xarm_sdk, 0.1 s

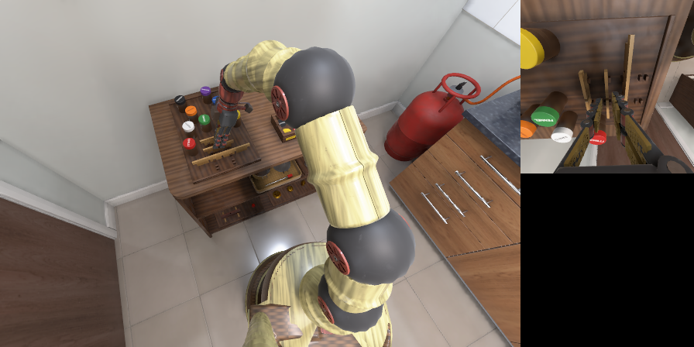R 568 345 825, -13 32 -94, -93 -37 0, 20. Camera 43 193 1535, 47 -1 -88, -2 -100 0
arm.set_servo_cartesian([567.7, 344.6, 825.5, 179.8, 20.0, -68.5])
arm.set_gripper_position(129)

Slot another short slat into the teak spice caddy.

arm.set_servo_cartesian([567.6, 344.4, 810.0, 179.9, 20.0, -68.5])
